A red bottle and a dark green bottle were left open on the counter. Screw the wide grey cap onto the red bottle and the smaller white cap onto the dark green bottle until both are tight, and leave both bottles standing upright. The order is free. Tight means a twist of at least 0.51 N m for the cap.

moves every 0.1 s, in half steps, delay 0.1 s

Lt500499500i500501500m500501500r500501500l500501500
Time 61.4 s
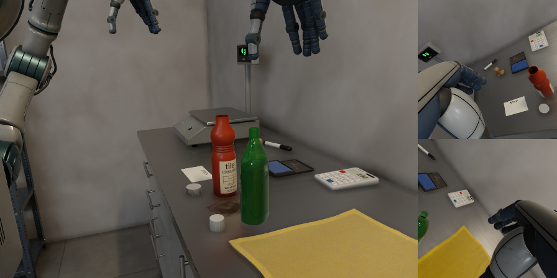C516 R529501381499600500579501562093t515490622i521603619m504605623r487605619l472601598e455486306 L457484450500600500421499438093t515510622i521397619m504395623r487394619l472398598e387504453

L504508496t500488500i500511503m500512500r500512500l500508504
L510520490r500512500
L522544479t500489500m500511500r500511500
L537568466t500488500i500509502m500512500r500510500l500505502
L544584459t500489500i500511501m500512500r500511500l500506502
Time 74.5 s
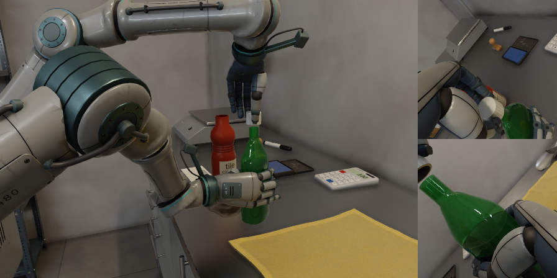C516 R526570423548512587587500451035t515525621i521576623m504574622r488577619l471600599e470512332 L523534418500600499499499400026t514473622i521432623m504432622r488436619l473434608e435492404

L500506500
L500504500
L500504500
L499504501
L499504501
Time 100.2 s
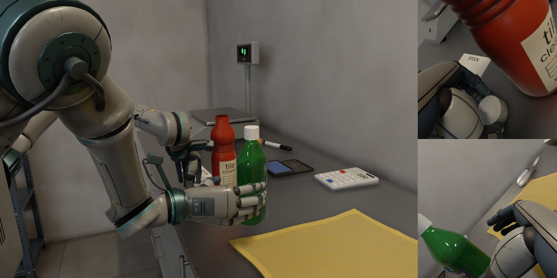C516 R512567400550512586586500450089t515495622i521599620m504600623r487600620l472599600e465497320 L485590455501600500483500402037t515480622i521428623m504428623r488435619l473433608e401522462

R478500506500498500500 L500468500
R457502514500496500500 L499438501
R438502519500496500500 L499412501t500492499m501503499e486476492
R430500522500494500500 L497400500499498501500t500493499i500506499e490472488
R432502524500494500500 L500400500499496501500e495464482
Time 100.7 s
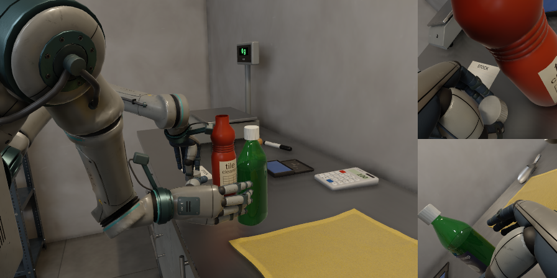C516 R504567403548512587587500452089t515495622i521599620m504600623r487600620l472599600e462497324 L485577455501600500483500401037t515480622i521428624m504429623r488436619l473433608e398518461

R436504528500494500500 L501400499501492501500e501456476
R442502536500494500500e490510529 L501400499501488501500t500491498m500503499e503452473
R461502551500494500500e508524524 L500400500500488500500i500506499e505452469
R485502563500494500500e523536522 L501400501500488500500e506450464
R514502565500494500500e534540513 L509404503501488501500t501491498e514450458
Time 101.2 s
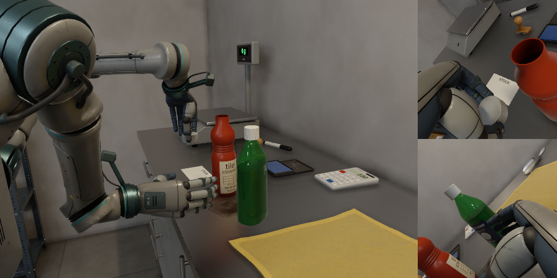C516 R487567413543512589590500456089t515495622i521599620m504600623r487600620l472599600e458499331 L485549455500600500491500400037t515480622i521428623m504429623r488436619l473433608e398506454

R533502561500492500500e533538509 L520406502500488503500m500504499e527452454
R545502558500492500500e526534508 L538412503499488501500e545460449
R546500556500494500500e528540505 L555426508500488500500e563470447
R543500551500494500500e535546500 L564448510500490500500t501490498e575484449
R537500543e527538500 L565468509500490500500t501488498i499507499e573496456
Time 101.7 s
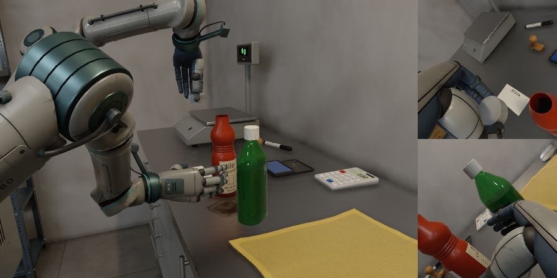C516 R495568430538512592592500461089t515495622i521599620m504600623r487600620l472599600e467510334 L493524456499600499503499400037t515480622i521429623m504429623r488436619l473433608e408495441

R527502530500496500500 L547490505501492499500t501487497
R515500519 L521506503t501486497i499508499m500504498
L503508503t501489497i500507499
Lt501491499i500506500
R500500500 Li500506499m501504499
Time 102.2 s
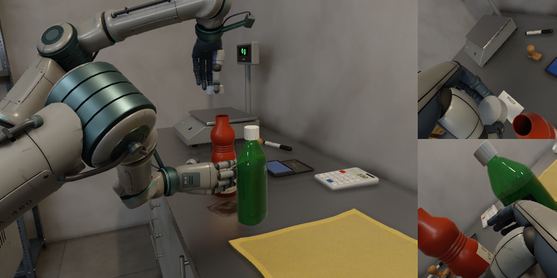C516 R501568438536512593593500464089t515495622i521599620m504600623r487600620l472599600e471516335 L503522457499600500508500400036t515480622i521428623m504429622r488436619l473433608e420495435

hold
R503502503 L500504500
R505502515 L500530500
R511504532e508530512 L500552500500498500500
R519506553500498500500e516556518 L500540500
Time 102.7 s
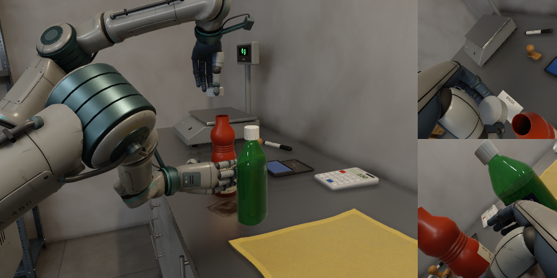C516 R502568439536512593593500464089t515495622i521599620m504600623r487600620l472599600e470517336 L503524457500600500508500400037t515480622i521428623m504429622r488436619l473433608e419495436

R528508567t500506500i500499500m500495500r500496500l500496502e516576523 L501516501
R527508571i500495501e507584531
R524506568m500495500r500496500e497584533 L499498499
R517504552r500497500l500498501e492566526
R512504531e492538514
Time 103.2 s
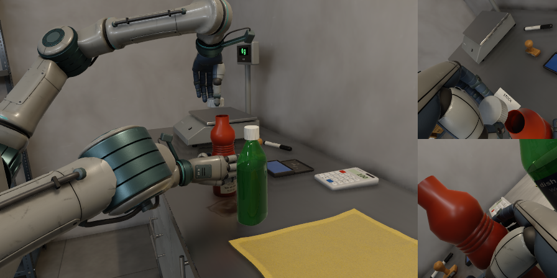C516 R508570455535512593593500464081t515500622i521596621m504596623r488597620l472595602e473536343 L503530457500600500509500400037t515480622i521428623m504429622r488436619l473433608e418496437

R506502514
hold
hold
Rt500505500i500485502m500494500r500496500
Rt500511500i500479502m500488500r500490500
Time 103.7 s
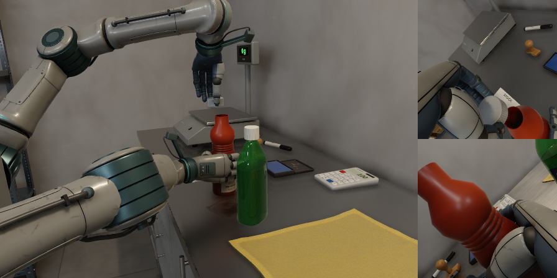C516 R510571461535512593594500465078t515501622i521594621m504594623r488594620l472594602e471541345 L503530457500600500509500400037t515480622i521428623m504429622r488436619l473433608e418496437

Rt500511500i500482501m500488500r500490500
Ri500502500m500488500r500490500
Rt500494501m500488500r500489500
Rm500488500r500489500
Rt500494500i500502500m500487500r500488499
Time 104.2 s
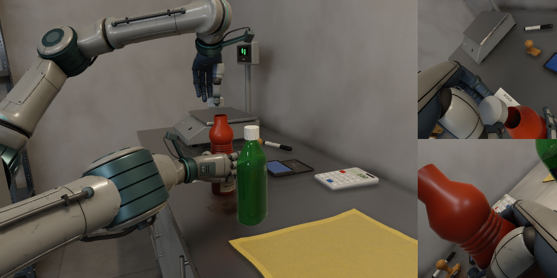C516 R510571461535512593594500465056t515509622i521583623m504577623r488580620l472594602e471541345 L503530457500600500509500400037t515480622i521428623m504429622r488436619l473433608e418496437

Rt500508499i500498500m500500499r500498499
Rt501523497i500491500m500500498l500499500
Rt502533494i499484499m500498497
Rt502530493i499484499m500495498r500496499
Ri499481498m500489498r500492499l500503499
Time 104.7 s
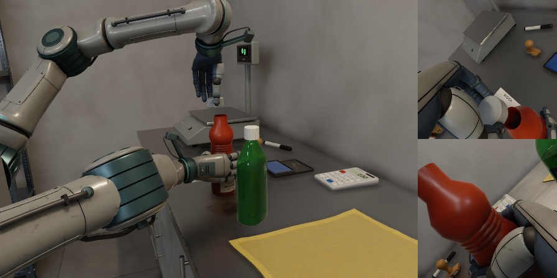C516 R510571461535512593594500465042t516518621i521579623m504570621r488575619l472593603e471541345 L503530457500600500509500400037t515480622i521428623m504429622r488436619l473433608e418496437

Rt502523495i500483498l500505498
Rt501521495r501492499l500503499
Rt501522495i500487498r501493499l500499500
hold
Rm501492497r500493499l500501500 L504502498
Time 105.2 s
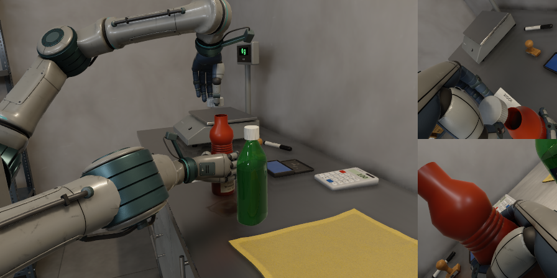C516 R510571461535512593594500465033t516521620i521573622m504566622r488571619l472596601e471541345 L503530457500600500509500400037t515480622i521428623m504429622r488436619l473433608e418496437

Rl500504498 L507506496
L508506494
Ri499489499r501492498l500499500 L508506494
L508506494
Rt500522495l500501500 L508506494
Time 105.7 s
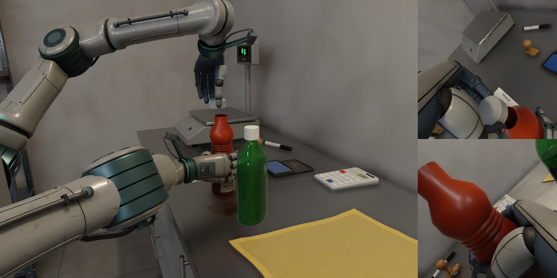C516 R510571461535512593594500465033t516521620i521573622m504566622r488571619l472598600e471541345 L505531456500600500509500400037t515480622i521428623m504429622r488436619l473433608e420496436

Ri500488498l500503498 L507508496
L506508497
Rl499500500 L504510498
L503510497e502506507
L501512499
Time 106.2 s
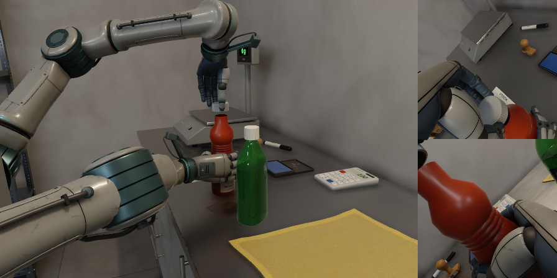C516 R510571461535512593594500465033t516521620i521573622m504566621r488570619l472600599e471541345 L506533455500600500509500400037t515480622i521428623m504429622r488436619l473433608e421497436

Rl501501500 L500510500
L500508500
L500504500
L500504500
Rl500499501 L500504500
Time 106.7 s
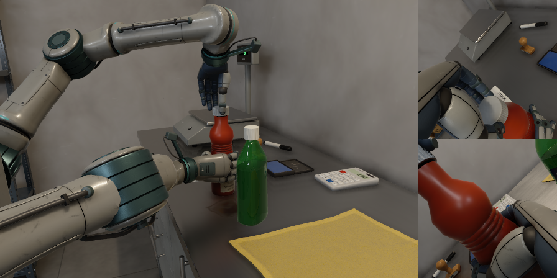C516 R510571461535512593594500465033t516521620i521573622m504566621r488570619l472600599e471541345 L506535455500600500509500400037t515480622i521428623m504429622r488436619l473433608e421497437

L500504500
hold
L500504500
Rt499522495l500499501 L500504500
L501508499
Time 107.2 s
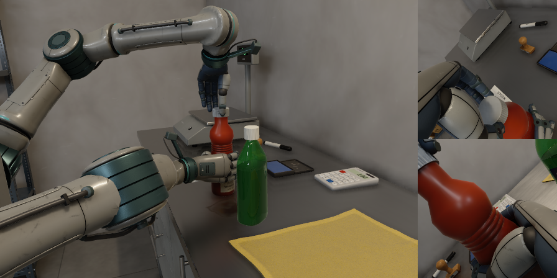C516 R510571461535512593594500465033t516521620i521573622m504566621r488570619l472599600e471541345 L506536455500600500509500400037t515480622i521428623m504429622r488436619l473433608e421498437

L501510499
L501510501
Ri500490499m500492497l500499501 L501512501
L500512500
L500510500
